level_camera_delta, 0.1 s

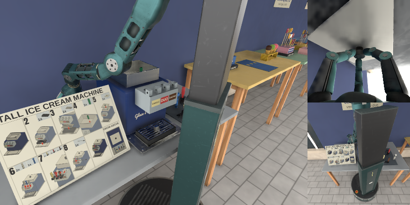R -445 533 872, -41 91 -12, -18 -21 -96, 21, tips 0 -18 152, 18 11 152, -16 9 151. Base. Camera 1312, 2 47 88, 100 -5 0

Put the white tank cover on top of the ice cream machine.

R500495500500500500485t500519490i476486485m519489489 B500500500
